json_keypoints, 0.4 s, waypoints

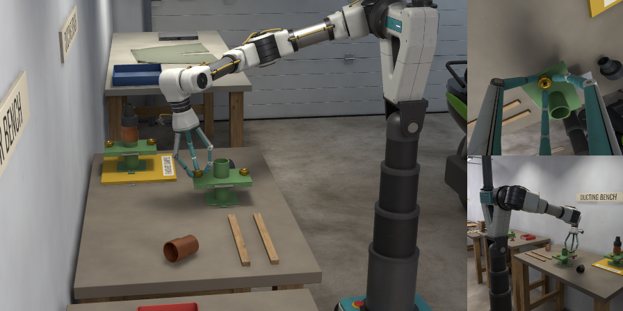R 634 -81 919, -21 1 -98, -86 -48 18, 36, tips 0 -24 200, 21 12 200, -21 12 200. Camera 921 1996 1707, -18 -93 -33, -98 19 0
{"arm": {"points": [659.9, -82.2, 1036.7, 657.9, -67.5, 914.4, 610.3, -94.4, 924.6], "thumb": [0.0, -24.2, 199.8], "index": [21.0, 11.8, 199.7], "middle": [-21.0, 12.1, 200.0]}}

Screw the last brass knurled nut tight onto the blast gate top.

{"arm": {"points": [659.1, -82.8, 1033.4, 656.0, -65.2, 911.5, 611.6, -97.1, 920.7], "thumb": [0.0, -23.6, 199.3], "index": [21.1, 11.8, 199.6], "middle": [-20.3, 11.8, 199.9]}}
